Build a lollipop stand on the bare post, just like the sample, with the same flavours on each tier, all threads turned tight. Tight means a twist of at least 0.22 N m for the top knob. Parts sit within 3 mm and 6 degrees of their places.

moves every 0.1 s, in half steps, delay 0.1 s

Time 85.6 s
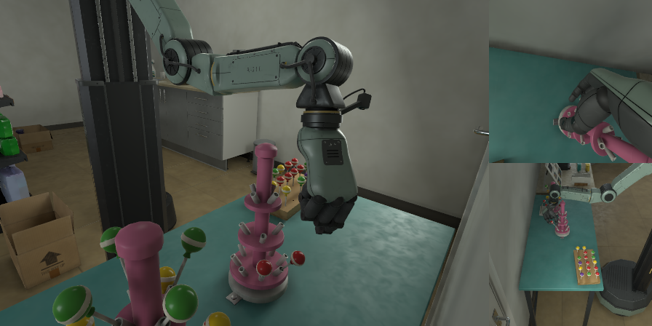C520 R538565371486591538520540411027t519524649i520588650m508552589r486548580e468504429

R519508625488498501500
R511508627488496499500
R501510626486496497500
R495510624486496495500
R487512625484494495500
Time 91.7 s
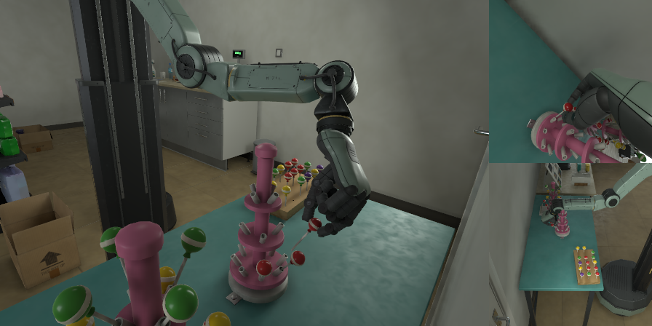C520 R536570364454588494552522418008t520539648i520578650m508553576r486551567e469507436

R482530499
R486526499
R492514500
R496504500
hold
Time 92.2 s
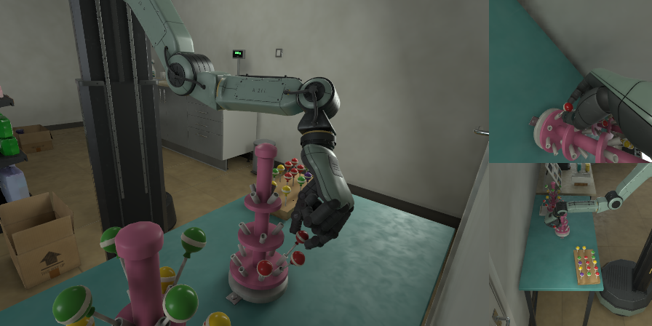C520 R532576364454589494553521418008t520539648i520578650m508553576r486551567e467509437

hold
R500500500502496500500t500506499i501493499r500501500
R500500500502492500500t500502500i500498500
Rt500499500i500501500r500499500
Rr500499500
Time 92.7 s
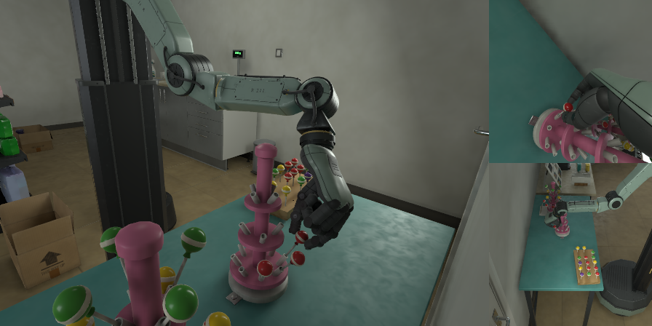C520 R532575364455589493555522420009t520538648i520579650m508553576r486551567e466509437

Rt500499500
Rt500499500i500501500
Rt500497500i499503500
R502496500t500491500i499508500m500499504r500499503
R512474503t500489500i499508500m500500507r500499506
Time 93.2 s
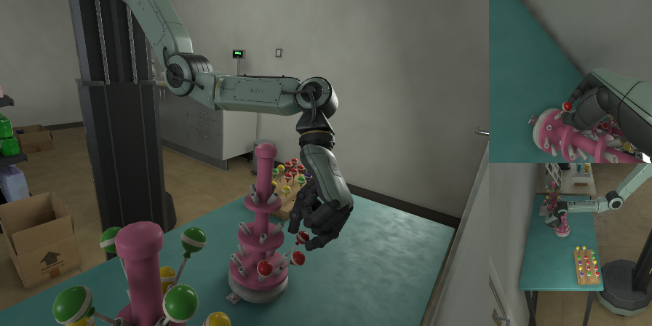C520 R532575364455589493555522420015t519533648i520584650m508553577r486550568e466509437

R525450511500502498500i500505500m500500507r500499506
R530440544500508492500t500495500i500501500m499500507r500499507
R528442580501514486500m499499506r500499506
R518458607499516484500m500500503r500500505
R509476621499516484500m500500503r500500503
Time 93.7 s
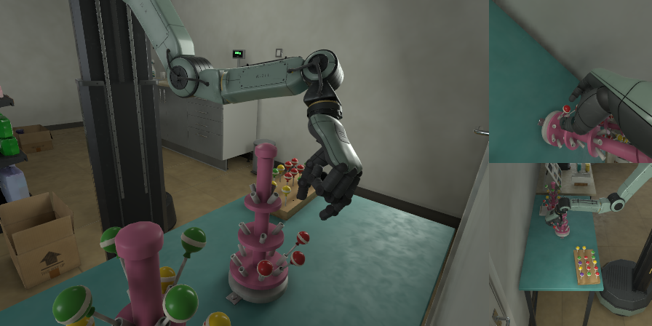C520 R539561380463593496550516415026t519525648i519589650m508552587r486548578e465512445

R501490624499516484500
R499498624501518484500
R497504624501518484500
R497510624501516484500
R495516624501516482500
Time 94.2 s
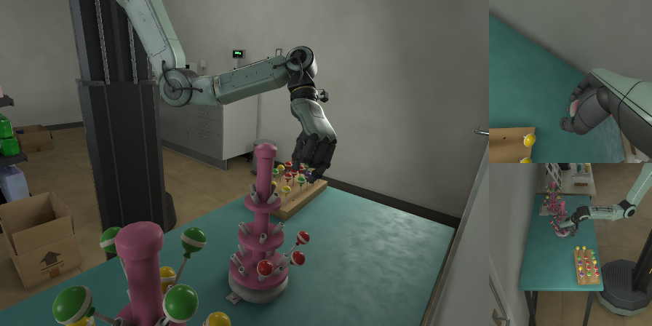C520 R540561415480598499538507408026t519524648i519589650m508552589r486548580e454520461

R493520624499516482500
R491526622499516484500
R492532614501516484500
R493538594501514486500
R494540572503512490500
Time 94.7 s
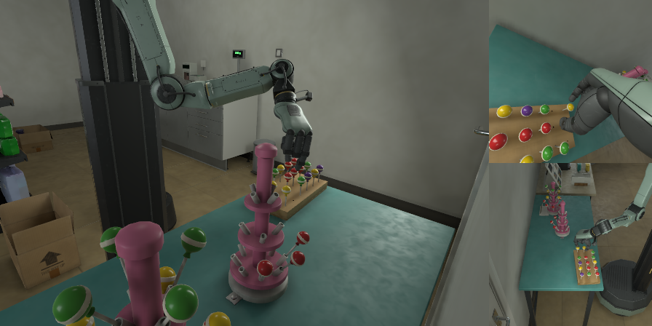C520 R539568446496600499525500403026t519524648i519589650m508552589r486548580e444524471

R498534542502508492500
R499524516
R498514506
hold
R500502500500500500500
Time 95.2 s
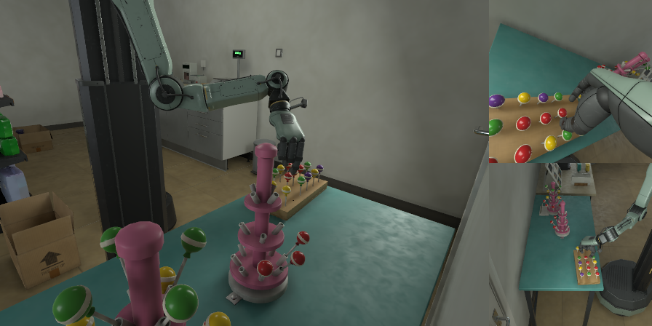C520 R538574452500600500521500402027t519524648i519589650m508552589r486548580e443524472

hold
hold
hold
R500514500500502498500t500503500i500497500
R500530498t500504500i500495500
R498534498t500504500
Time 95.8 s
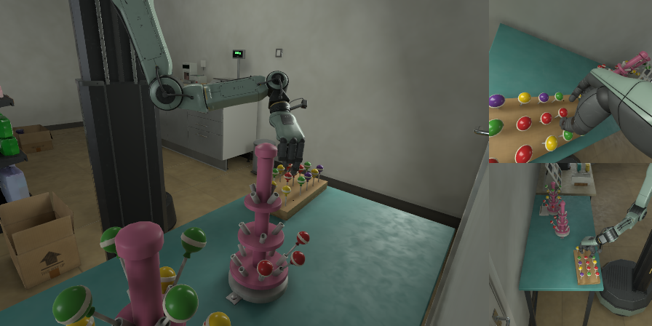C520 R539576452501600500520499402025t519526648i520587650m508552589r486548580e442524472

R498528498t500503500i500495500
R498516500t500503500i501495500
R500504500t500503500i501495500
Rt500503500i501495500
Rt500503500i500495500
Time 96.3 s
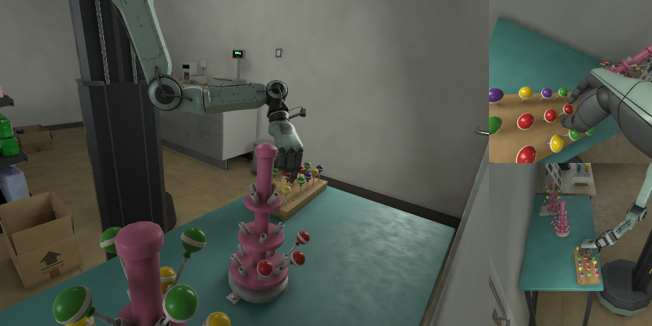C520 R538581452501600500520499402016t520531648i521580650m508552589r486548580e442525472

Rt500503500i500495500
Rt500503500i500495500
Rt500504500i501495500
Rt500502500i500497499
Rt500505499i501494498m500500498r500500498
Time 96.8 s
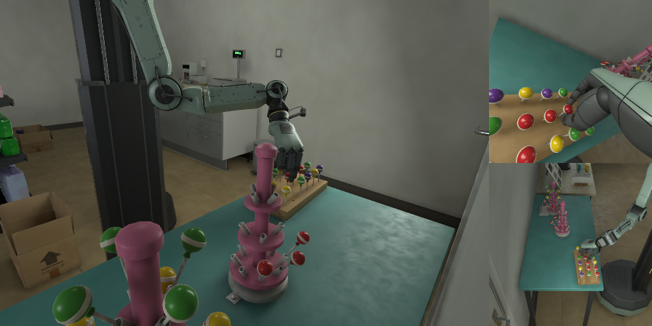C520 R539581452501600500520499402011t520533649i521575651m508552589r486548580e442525472

R500496500t501509498i501491497m500500496r500500496
R500472500t501510497
R496444496502500500500t501511497i501490497m500500496r500500496
R481426481508498498500m500500496r500500497
R464418462512498495500m500500496r500500497
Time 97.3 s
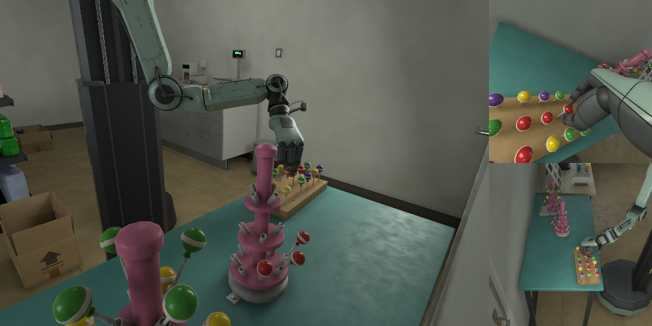C520 R538573451501600501521501402009t520534648i521574650m508552585r486548575e440525471

R443428437516498493500m500500496r500501497
R430444418516498493500
R429458412514500495500m500500496r500501497
R435468414514502495500
R440476419512502495500m500501497r500501497
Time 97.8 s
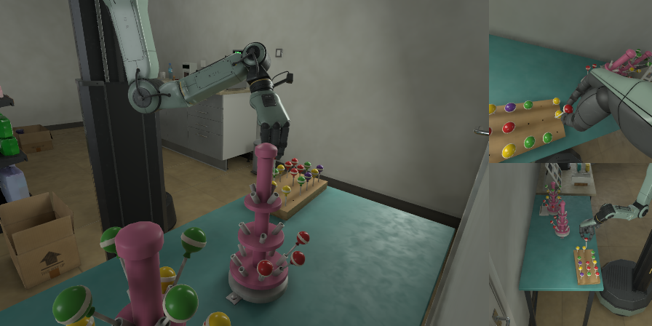C520 R521556432508598516522514404010t520534648i521574650m508553579r486550570e426527467

R444482419510504495500
R446486417510504495500
R447488415508504494500m500501499r500501499
R449490413508506496500
R451494409508506496500
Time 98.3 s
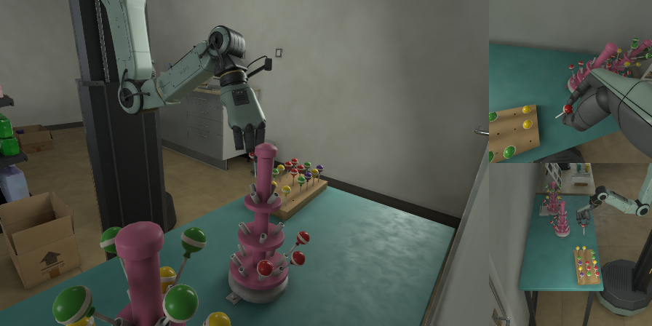C520 R506551409514595527521524405010t520534648i521574650m508554576r486551568e423527465

R453498403508508494500
R454502397508510494500
R456506389508510494500
R458512382508512492500
R467518378506514492500
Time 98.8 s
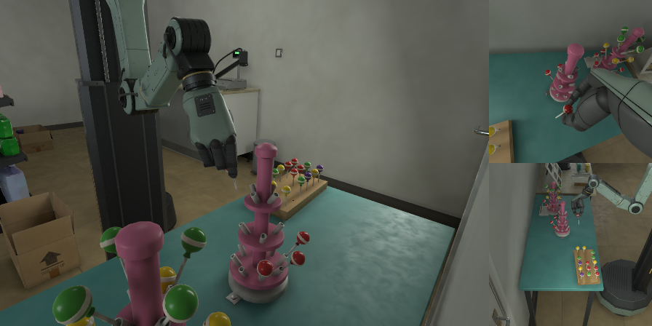C520 R493552380523591535515532407010t520534648i521574650m508554576r486551567e428525451

R477524379504514492500
R486532383504516492500
R498540392504516492500
R511542414502514494500
R517540439498512494500
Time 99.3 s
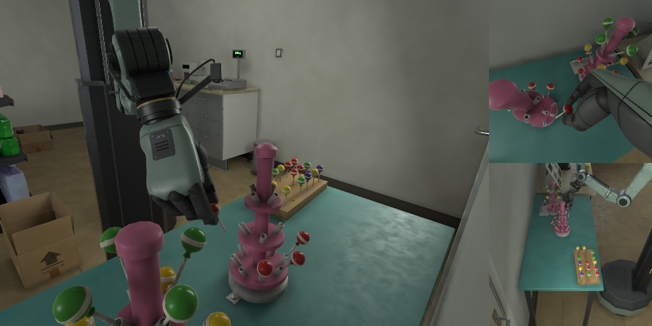C520 R490560349535586538506539408010t520534648i521574650m508554576r486551567e432519431

R516532469498510496500
R512520493
R508510500496504500500
R504504502
R502502502
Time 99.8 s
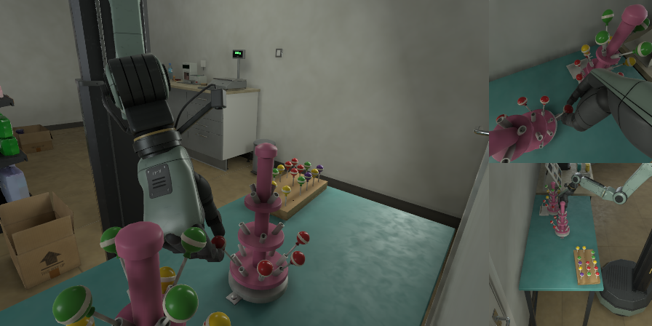C520 R492566342539585536502538408010t520534648i521574650m508554576r486551567e433518429

R502502500
hold
hold
R510514509
R517528515
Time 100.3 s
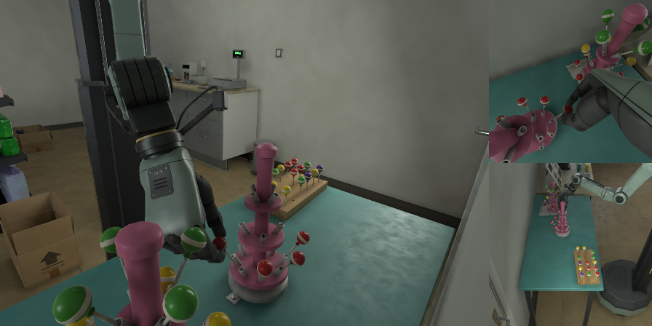C520 R493567342539585535501538407010t520534648i521574650m508554576r486551567e433518430

R517532517500500502500
R515528515
R513526513
R509522511
R504514506
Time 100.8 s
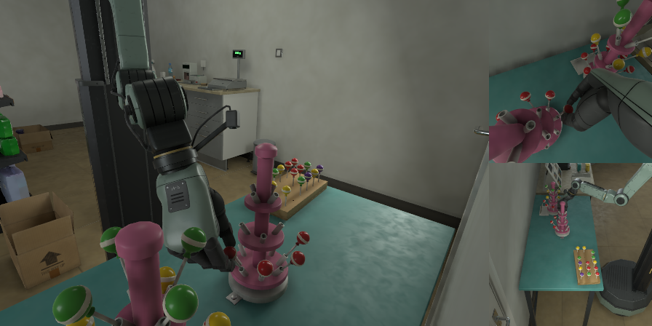C520 R497575346538585535501538407010t520534648i521574650m508554576r486551567e434519433

hold
hold
hold
R502500502502504502500t501505499i501495499
R502500502502506502500t500499500i500499500
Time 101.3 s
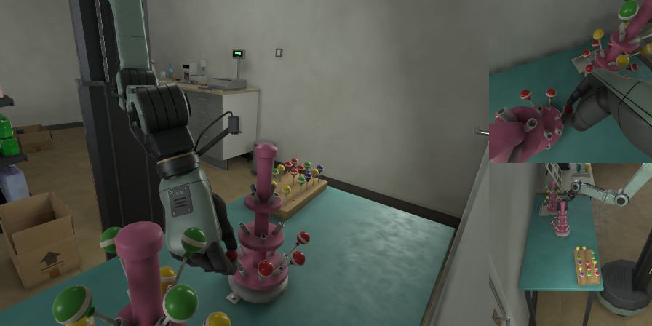C520 R498576347538585535499538408011t520534648i521574650m508554576r486551567e434519433

Ri500501500
R500502500
Rt500499500i500501500
Ri500501500
Rt500495500i499505500m500500501r500500501
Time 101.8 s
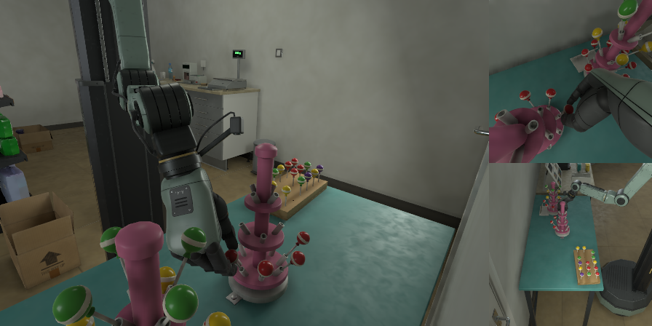C520 R498576347539585535498539408014t520532648i521576650m508554576r486551567e434519433

R498496500t500492500i498510499m500501504r500498506
R488474491t500492500i499511500m500498508r500499506
R480454491498502502500m500498509r500499506
R481450523496504504500t500499500m500499507r500499506
R483456561494506506500m500500503r500499505
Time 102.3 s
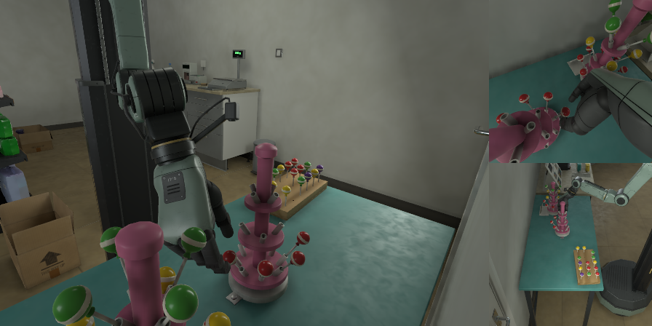C520 R494568348538587533496537407027t519524648i520588650m508553586r486549575e433521435

R493466590490506507500m500500503r500499504
R508478613489504509500
R519490625489502509500m500500502
R527498624489502509500m500500502
R534502618491500510500
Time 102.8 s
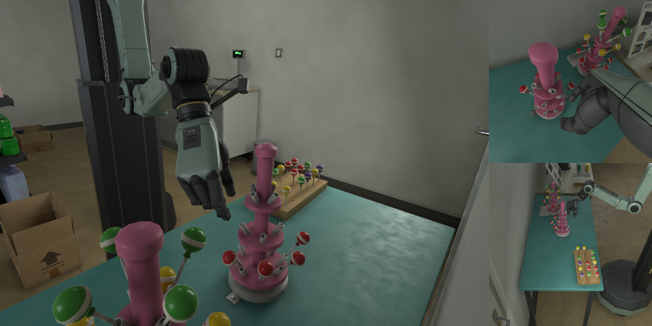C520 R496563377532593520489525404027t519524648i520588650m508552589r486548579e425527460

R536502610493498510500
R536504606493496510500
R541506602496494508500
R543506598496494508500
R547508597493494510500
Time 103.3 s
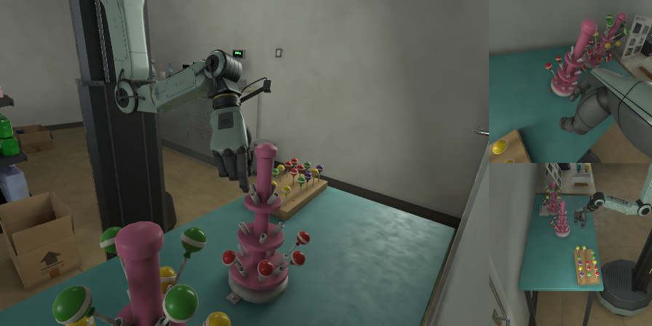C520 R507564406523596513489516402027t519524648i520588650m508552590r486548579e419528468

R551510597493492510500
R555510599495488510500
R559510601495486510500
R564512604493484510500
R570514604493482512500
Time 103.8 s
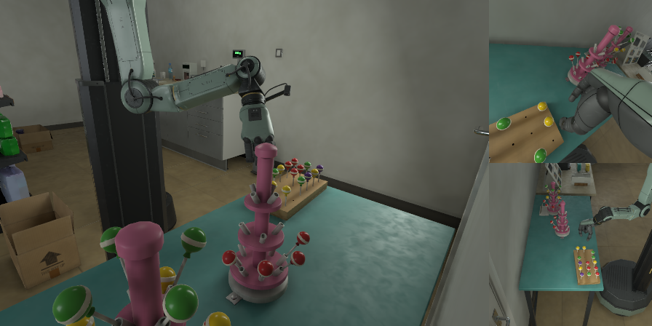C520 R522566433513599507499507400027t519524648i520588650m508552590r486548579e427527468

R575514602493482512500
R577516598493480510500
R571518588495480510500
R560518571496482508500
R545516551498484506500
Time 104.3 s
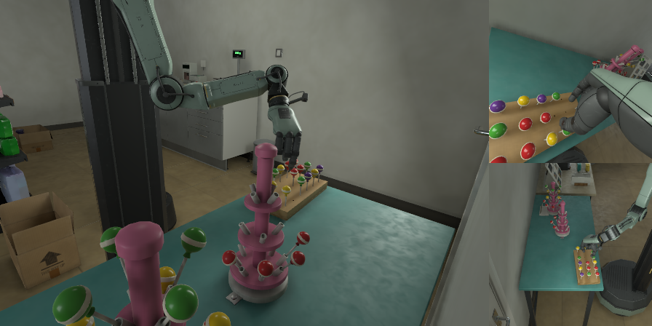C520 R541571458502600501516500401027t519524648i520588650m508552590r486548579e446523474

R528516530500490502500
R513512513500494500500
R504506504
hold
R502500500
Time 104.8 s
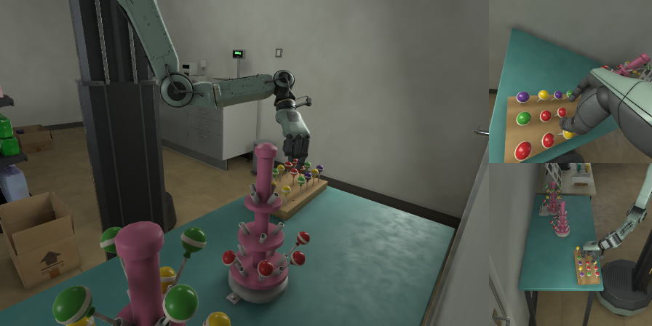C520 R545574462500600500521500402027t519524648i520588650m508552590r486548579e449522475

hold
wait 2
R500516500t500503500i500496500
R500532498t500504500i500494500
R500534498t500504500
R500528500t500504500i500494500
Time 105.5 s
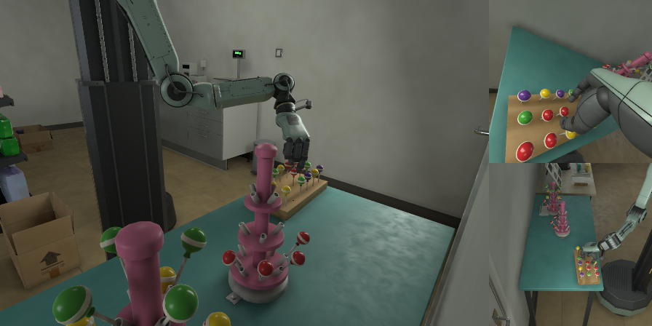C520 R545578462500600500521500402022t520527648i520584650m508552590r486548579e449522475

R500516500t500503500i501494500
Rt500503500i501494500
Rt500503500i501494500
R498500500t500504500i501494500
Rt500504500i501494500
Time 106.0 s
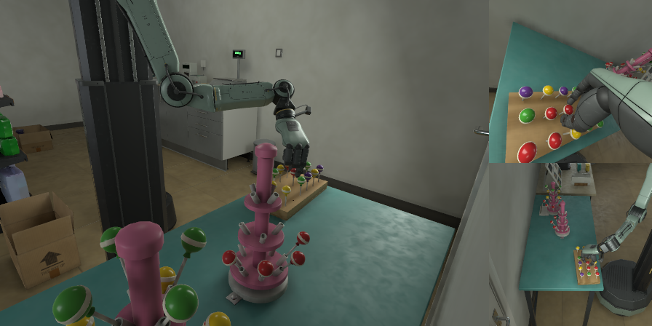C520 R545581462500600500521500402013t520532648i521575650m508552590r486548579e449522475

Rt499500500i500498499
Rt500504499i500495498m500500498r500500499
R500496500t501508498i501492497m500499496r500500496
R500472500t501510497i501490497
R498446496498500502500t501510498m500500496r500500496
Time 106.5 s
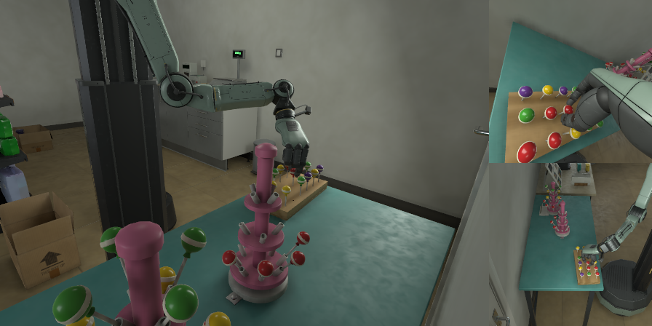C520 R545580462500600500521500402010t520533648i521573650m508552587r486548577e449522475

R493430478493500510500m500500496r500500497
R486424455487502517500m500500496r500500497
R480434429483502521500m500500496r500501497
R473450406481502523500
R472464390481502521500m500500496r500501497
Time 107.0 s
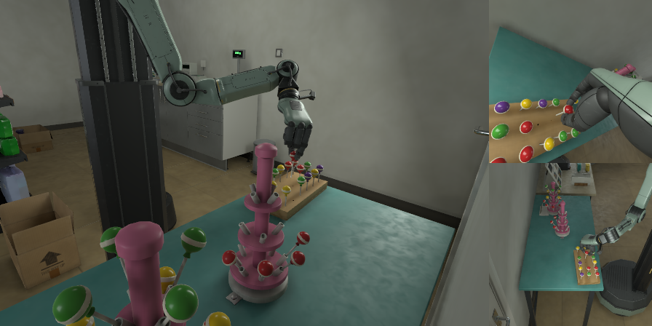C520 R540562449488599490520492402010t520533648i521573650m508552581r486549572e453521473

R474474384481502521500
R478484383481500519500m500500497r500501497
R482492383483500517500
R484502381483500513500t501510498m500501498r500501498
R486510381485498511500
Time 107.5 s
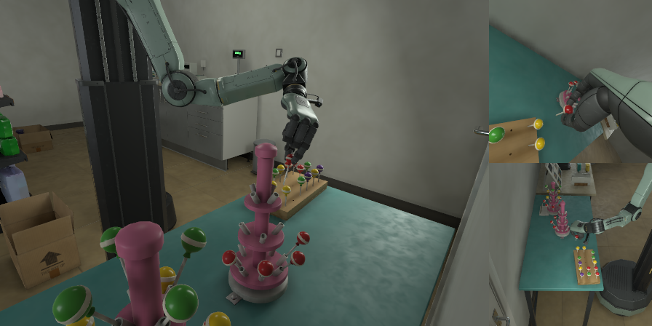C520 R534556416471592475522481404010t520533648i521573650m509552577r486550568e455520465

R488520383485498509500
R490526389488498507500
R493530405490498505500
R494532430492498504500
R494526456494498502500
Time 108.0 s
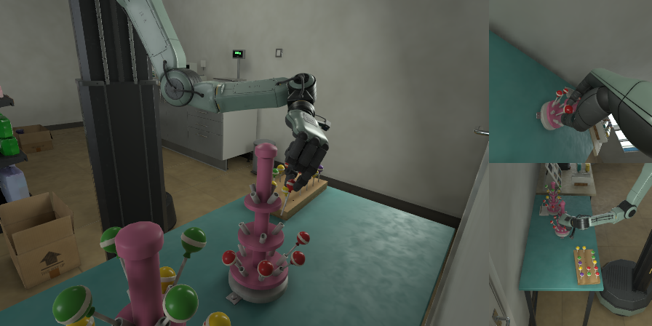C520 R531562387463587466525474407010t520533649i521573650m509553576r486551567e457519457

R495518478496498500500
R499510490
R498504496
R500500498498498500500
hold
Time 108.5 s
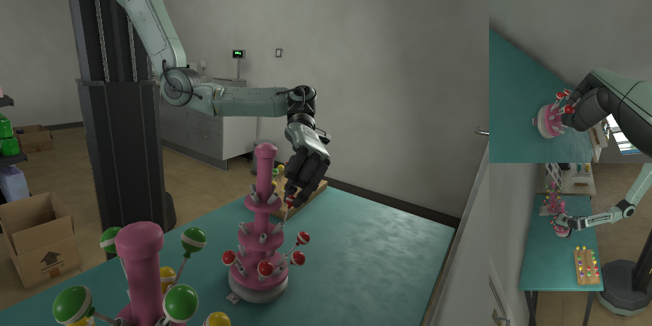C520 R530566382463586464526472408010t520533649i521573650m509553576r486551567e457519457

hold
R494514492502502500500
R489530485504504502500
R489532483504502502500
R489530485
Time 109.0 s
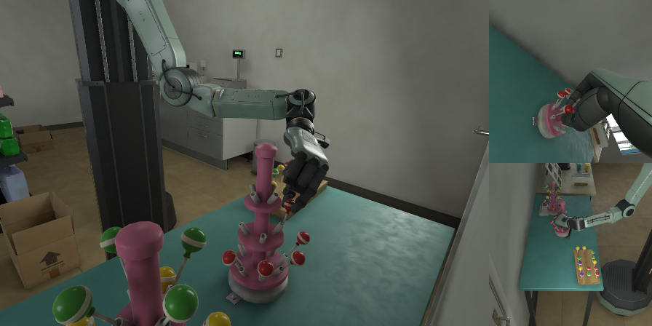C520 R528570380462586465525473407010t520533649i521573650m509553576r486551567e458518455

R489526487
R490522491
R494512496
hold
hold
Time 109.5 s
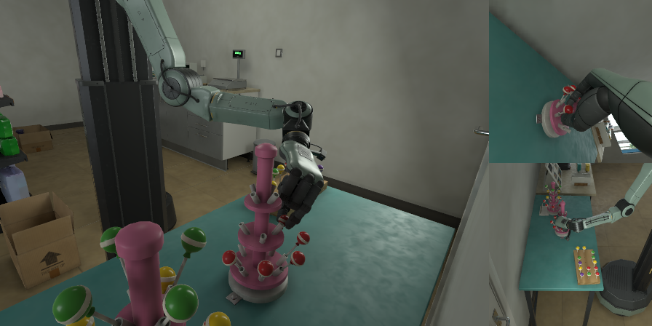C520 R526576378462586466525474407010t520533649i521573650m509553576r486551567e457519455

hold
R500500500502498502500t501505499i501495499
R500500498504496502500t500501500i500499500
R500500498502496500500t500499500i500501500
hold
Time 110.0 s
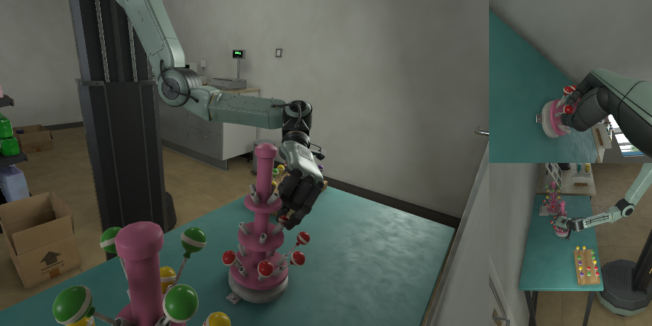C520 R526576377462586466527476407012t520532649i521574650m509553576r486551567e456519455

Rt500499500i500501500
R500500500t500499500i500501500
Rt500495500i499505500m500500501r500500501
R502496502t500492500i498511500m500498504r500498506
R510478509t500492500i499512500m500499508r500497508
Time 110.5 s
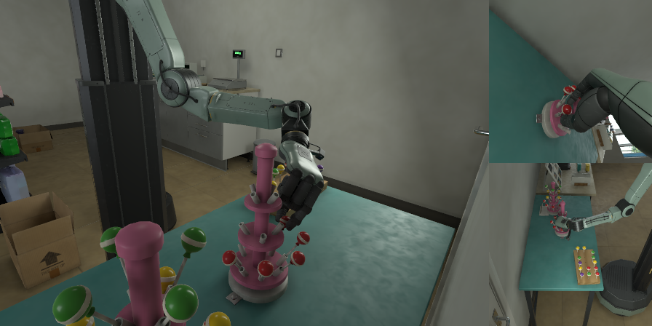C520 R526575378462586466527475407020t519527649i520580650m509553577r486550569e456519455

R521456521502500500500t500496500i499508500m500499506r500498508
R529444548506500494500t500499500m499500508r500500506
R534446574509500488500t500501500m499501506r500500504
R533460594511502489500r500500503
R530472604513502489500m500501502
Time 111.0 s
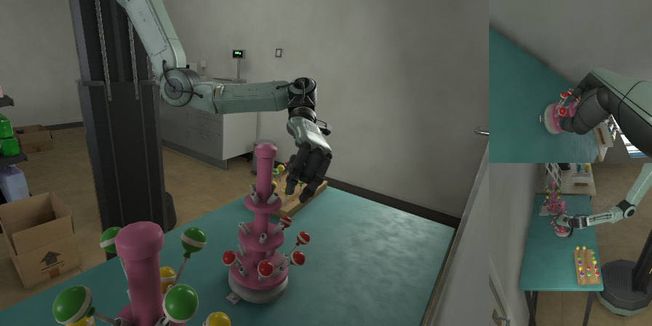C520 R534563394468590471526479406027t519524649i519588650m508552588r486548579e457519459

R528482608513500489500
R526492612513500487500m500500501
R526498612513502487500
R524502611515502487500
R524506613515500487500
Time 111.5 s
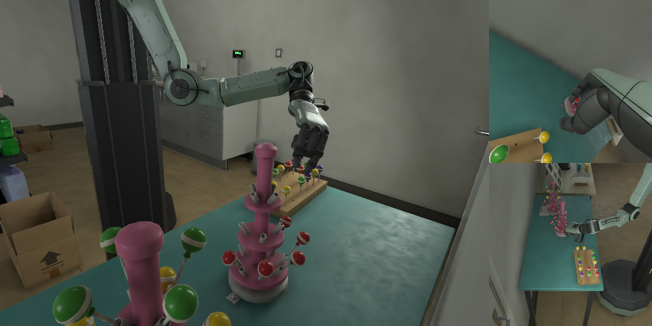C520 R543560425481596482523486404027t519524649i519588650m508552589r486548580e457520468

R522510613513500489500
R522514611513502489500
R520518609515502487500
R518526605515500487500
R517532599513500489500
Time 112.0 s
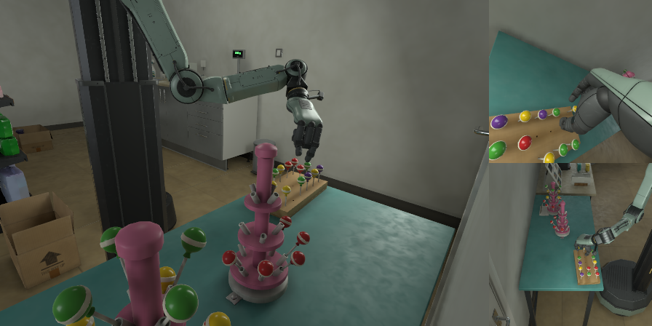C520 R549565456493599493522494403027t519524649i519588650m508552589r486548580e458519476

R514534581511502489500
R511534559509500490500
R506530532508500494500
R503522514
R500512504
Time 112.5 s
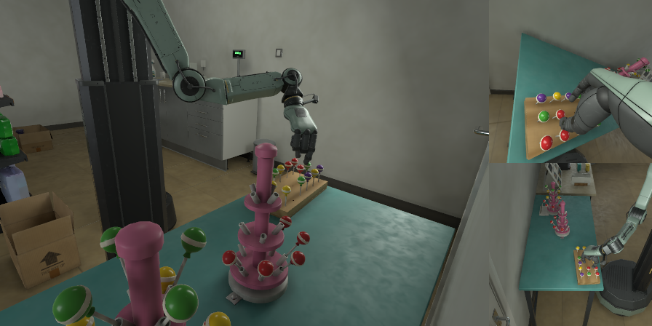C520 R552573470500600499521499402027t519524649i519588650m508552589r486548580e458519479

R500504500
hold
hold
R500516500500500498500t500502500i500497500
R498532500t500505500i500494500
R498534500t500505500i501494500
